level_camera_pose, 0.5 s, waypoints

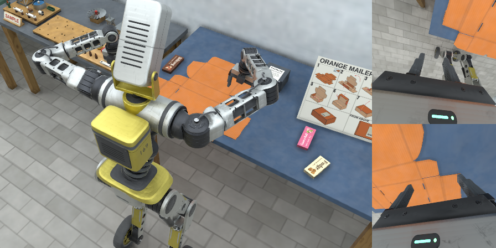R 238 1166 1231, -7 100 5, 83 9 -56, 110. L -321 1105 1289, 3 100 -2, 85 -4 -53, 46. Base. Camera 1285, -1 75 66, 100 1 0
R559792558493600505583509444110 L420776572503600498585496447046 B500500500

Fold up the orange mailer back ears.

R559792558492600505583509444110 L454795585505600497584494446046
